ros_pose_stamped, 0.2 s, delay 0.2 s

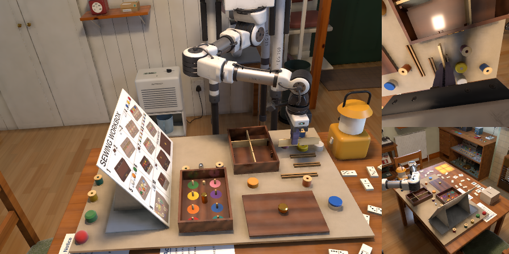R 681 92 100, 0 0 -100, -100 0 0, 3. Base. Camera 1574 -206 789, -83 -5 -56, 0 100 -9
pose: {position: {x: 0.6813, y: 0.0920, z: 0.0995}, orientation: {x: -0.706, y: 0.708, z: -0.001, w: 0.002}}
gripper: {position: 0.0027}
base: {forward: 0.0000, left: 0.0000, turn_left: 0.000}

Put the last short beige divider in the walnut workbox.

pose: {position: {x: 0.6793, y: 0.0039, z: 0.1128}, orientation: {x: -0.711, y: 0.704, z: 0.001, w: 0.002}}
gripper: {position: 0.0000}
